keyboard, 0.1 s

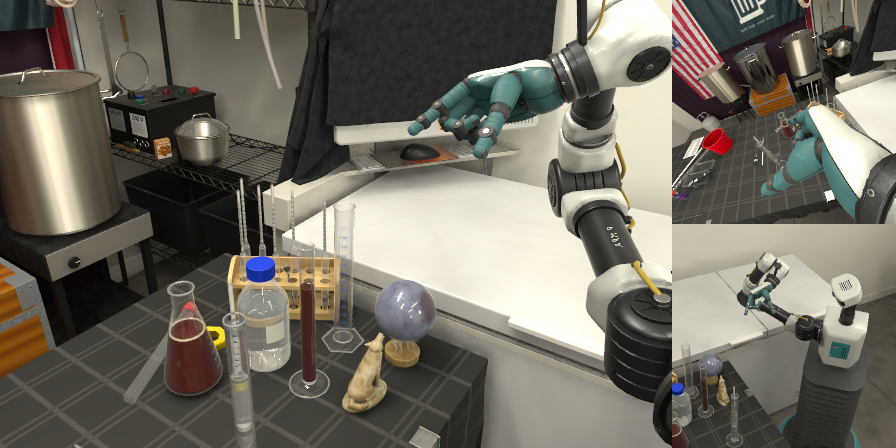R 132 192 609, -69 58 -43, -50 6 87, 72, tips 15 -12 123, 16 105 124, 6 44 79, -10 40 68, -22 39 66. Camera 744, 0 45 89, 100 0 0

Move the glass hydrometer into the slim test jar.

> x1 index -1 -2 0
